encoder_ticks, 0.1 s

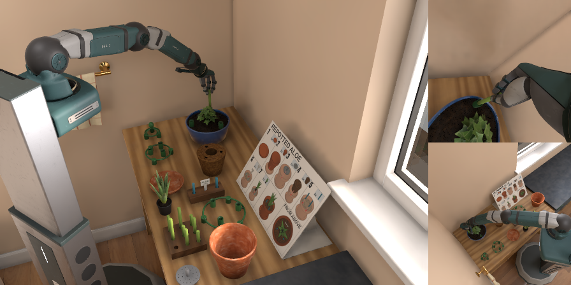R joints 1 94 38 10 -5, 805 -7 195, 3 -5 -100, 100 4 3, 3, tips 16 36 125, 21 53 125, 4 56 126. Torso joints 923. Base. Camera -568 -1023 1164, 65 47 -60, 57 -82 -3
2065,3112,2482,2158,1993,3,16,36,125,21,53,125,4,56,126,923,0,0,2048

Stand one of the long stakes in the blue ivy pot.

2065,3101,2496,2154,1993,2,16,36,125,21,53,125,4,56,126,923,0,0,2048
